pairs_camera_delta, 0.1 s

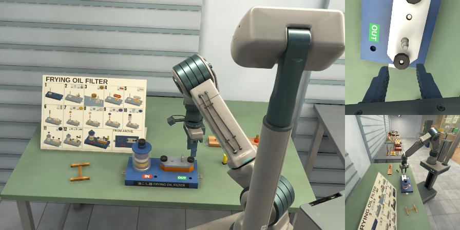R 75 139 1537, -3 84 53, -23 -53 82, 40. Base. Camera 1060, 4 -84 -54

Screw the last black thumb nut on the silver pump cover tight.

position x=+0 y=+1 z=-1 rotation rx=+1.2 ry=-23.4 rz=-14.4 | base forward=+0 left=+0 turn_left=+0.0
